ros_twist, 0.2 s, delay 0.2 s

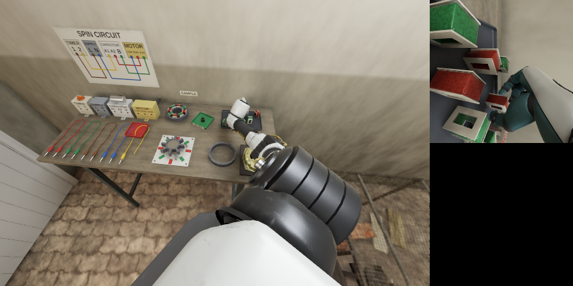R 387 -743 30, -27 -63 -73, 92 -38 -1, 19, tips 15 23 124, 16 71 125, 7 43 71, -10 42 61, -22 40 57. Base. Head -49 52. Camera 40 -63 685, 40 -46 -79, -76 -65 0

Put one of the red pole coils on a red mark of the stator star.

twist: {linear: {x: 0.013, y: 0.028, z: 0.054}, angular: {x: 0.00, y: 0.00, z: 0.00}}
gripper: {position: 0.019}
thumb: {thumb_x: 0.000, thumb_y: 0.000, thumb_z: 0.000}
index: {index_x: 0.000, index_y: 0.000, index_z: 0.000}
middle: {middle_x: 0.000, middle_y: 0.000, middle_z: 0.000}
ring: {ring_x: 0.000, ring_y: 0.000, ring_z: 0.000}
little: {little_x: 0.000, little_y: 0.000, little_z: 0.000}
cmd_vel: {linear: {x: 0.000, y: 0.000}, angular: {z: 0.00}}
head: {pan: 0.00, tilt: 0.00}
